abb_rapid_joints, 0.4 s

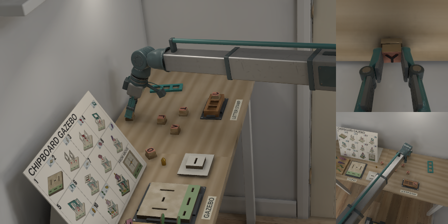R joints 18 85 243 215 9 -65 -24, 1003 -280 830, 37 2 -93, -6 100 0, 25. Torso joints 638. Base. Camera 307 1369 1805, 28 -83 -49, -96 -25 -11
MoveAbsJ [18.1,84.6,243.0,215.4,8.6,-64.6,-23.7], vmax, fine, tool0;
g_MoveTo 25.0;
Set_torso [638.2];
Set_base [0.0,0.0,0.0];

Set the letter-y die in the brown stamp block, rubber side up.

MoveAbsJ [17.7,86.0,237.0,209.7,5.5,-65.0,-14.8], vmax, fine, tool0;
g_MoveTo 16.0;
